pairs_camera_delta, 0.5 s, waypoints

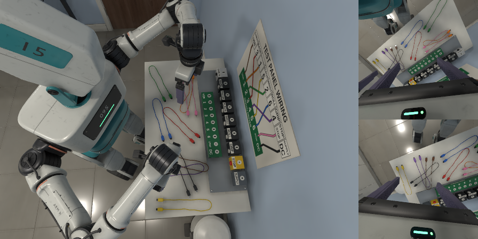R -41 193 741, -1 36 93, 41 -85 33, 128. L 33 -129 757, -1 36 93, 41 -85 33, 128. Base. Camera 1069, 1 -36 -93

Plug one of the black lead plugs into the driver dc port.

R: position x=+1 y=-1 z=+0 rotation rx=-0.1 ry=+0.0 rz=+0.0 | L: position x=+0 y=-2 z=+0 rotation rx=-0.1 ry=+0.0 rz=+0.0 | base forward=+2 left=+0 turn_left=-1.2
